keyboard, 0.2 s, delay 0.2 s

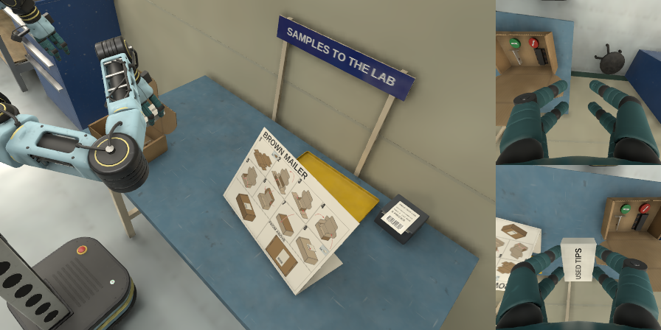R -251 626 767, 17 96 21, -77 0 63, 40, tips 19 -28 131, 19 28 131, -19 28 131, -19 -28 131. L -631 626 1083, 18 96 21, -77 0 64, 30, tips 19 23 131, 19 -23 131, -19 -23 131, -19 23 131. Base. Camera 956, 4 73 68, 100 -6 0

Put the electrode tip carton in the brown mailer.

R> a1 x15
